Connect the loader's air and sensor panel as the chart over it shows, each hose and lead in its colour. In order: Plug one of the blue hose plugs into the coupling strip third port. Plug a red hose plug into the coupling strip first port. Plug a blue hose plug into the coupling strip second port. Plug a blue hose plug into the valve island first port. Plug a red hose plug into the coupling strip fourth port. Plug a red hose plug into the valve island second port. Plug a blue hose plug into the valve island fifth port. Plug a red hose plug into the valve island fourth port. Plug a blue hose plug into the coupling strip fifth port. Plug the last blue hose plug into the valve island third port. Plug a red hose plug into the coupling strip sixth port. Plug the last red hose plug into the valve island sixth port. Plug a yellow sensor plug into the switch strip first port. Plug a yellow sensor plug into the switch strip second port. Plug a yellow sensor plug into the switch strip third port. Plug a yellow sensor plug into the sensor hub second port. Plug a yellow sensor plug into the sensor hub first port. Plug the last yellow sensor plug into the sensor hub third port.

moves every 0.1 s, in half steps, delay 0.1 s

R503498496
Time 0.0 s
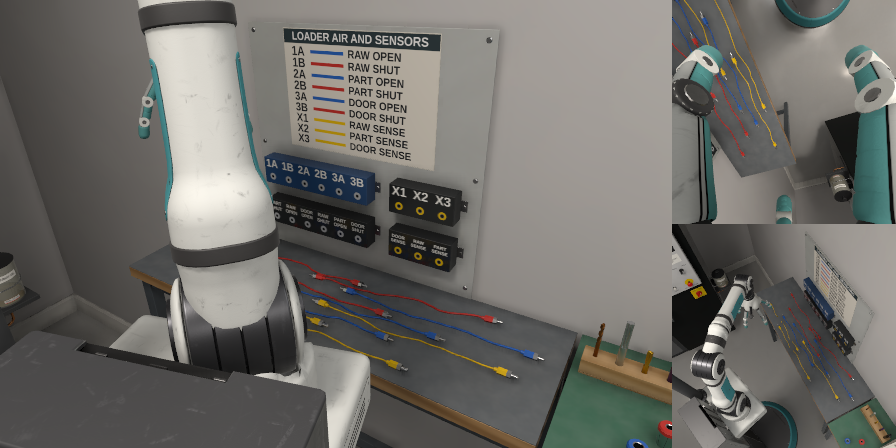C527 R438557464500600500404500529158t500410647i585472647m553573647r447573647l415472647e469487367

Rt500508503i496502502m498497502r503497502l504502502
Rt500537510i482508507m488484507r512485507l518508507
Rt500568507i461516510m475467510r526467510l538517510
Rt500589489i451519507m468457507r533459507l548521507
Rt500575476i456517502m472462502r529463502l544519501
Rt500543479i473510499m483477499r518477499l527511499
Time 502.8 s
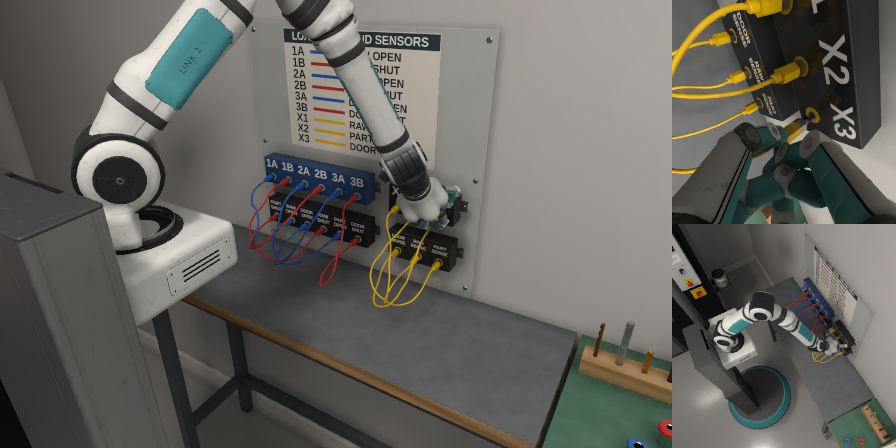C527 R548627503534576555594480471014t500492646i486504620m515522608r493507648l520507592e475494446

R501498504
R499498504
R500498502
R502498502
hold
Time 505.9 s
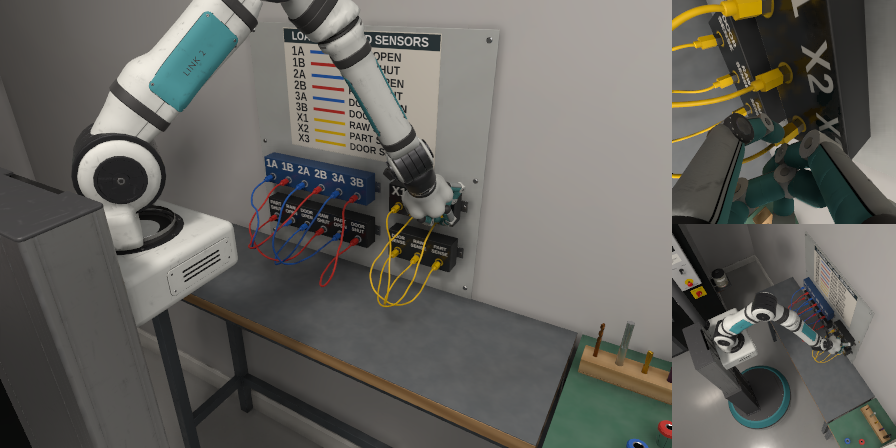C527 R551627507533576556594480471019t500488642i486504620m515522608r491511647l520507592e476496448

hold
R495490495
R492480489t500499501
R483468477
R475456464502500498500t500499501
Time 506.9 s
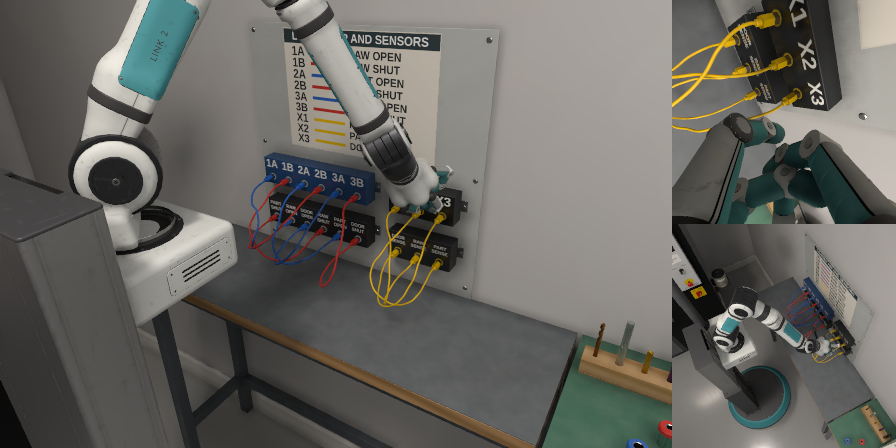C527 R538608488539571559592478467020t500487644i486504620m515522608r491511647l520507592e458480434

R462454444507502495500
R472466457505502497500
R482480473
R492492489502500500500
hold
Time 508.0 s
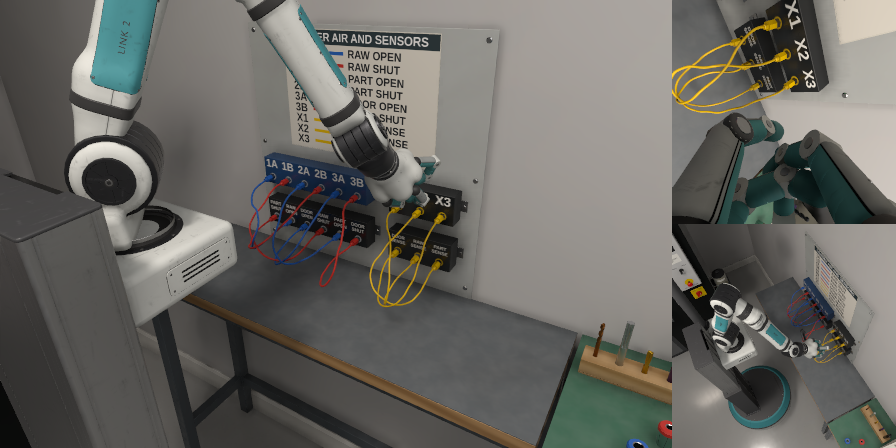C527 R532600479541567562591477465026t500482645i486504620m515522608r489514646l520507592e448475428

Rt500486500r496507499
Rt500491499r496507499
Rt500494499r495508500
Rr493509501
Rr494508501
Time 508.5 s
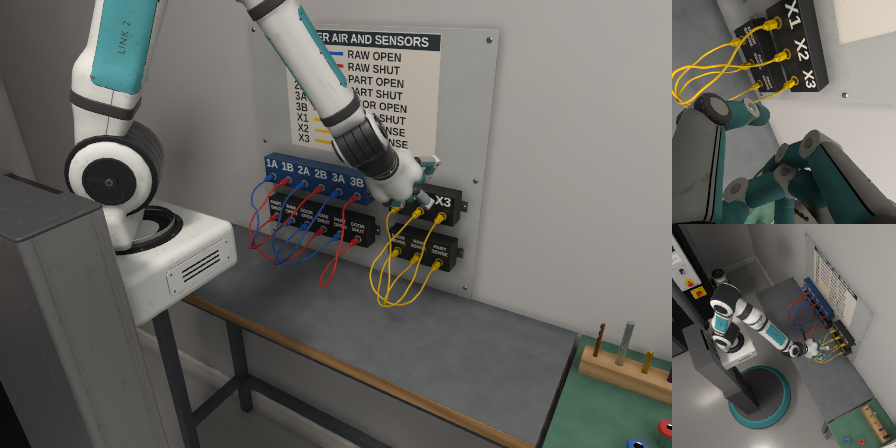C527 R532600479541567562591477465047t500464645i486504620m515522608r481526646l520507592e448475428

Rt500499501
hold
hold
hold
hold
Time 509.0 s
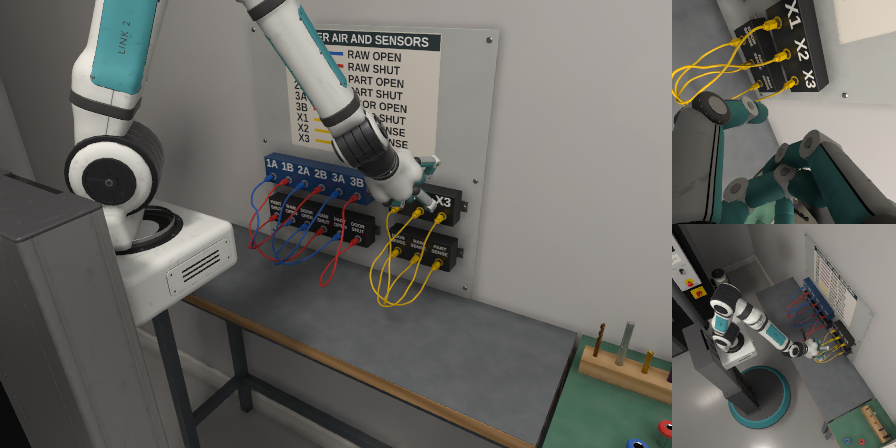C527 R532600479541567562591477465052t500463646i486504620m515522608r478531647l520507592e448475428

hold
hold
hold
hold
hold
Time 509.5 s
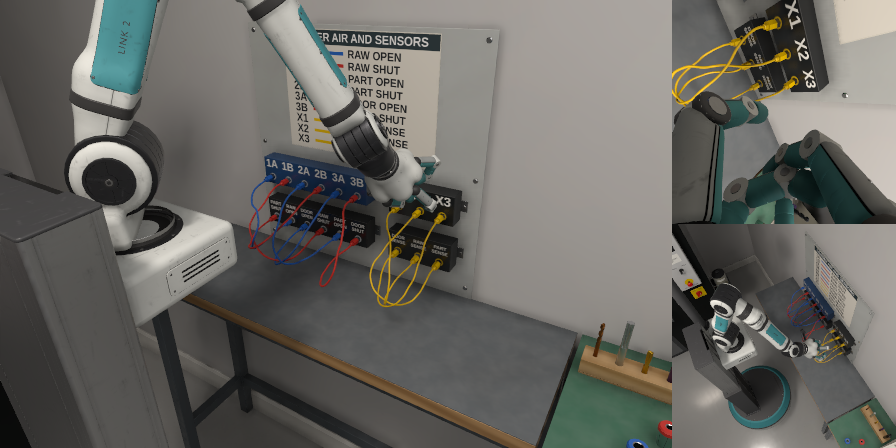C527 R532600479541567562591477465052t500463646i486504620m515522608r477531647l520507592e448475428

done
